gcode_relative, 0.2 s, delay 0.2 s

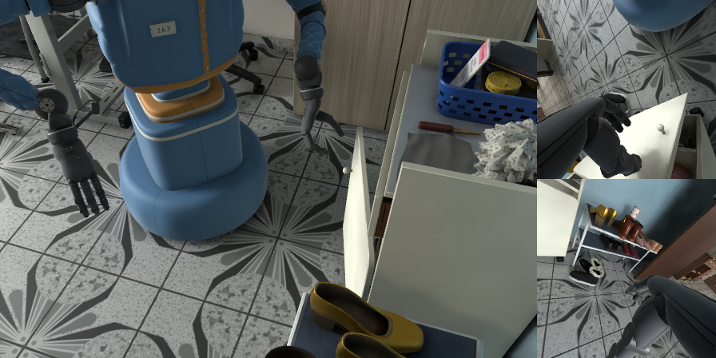R 446 -351 610, 0 0 -100, 100 0 0, 96, tips 17 -13 122, 29 106 123, 6 107 125, -18 107 121. L 490 293 521, 65 49 -58, -10 81 58, 49, tips 17 -14 123, 27 -80 124, 6 -80 124, -15 -79 121. Camera 1333 -307 1477, -61 29 -73, 45 89 -3

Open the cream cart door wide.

T2 G91 G1 X16.7 Y19.8 Z18.9 A-5.1 B3.5 C-4.7 S49.9
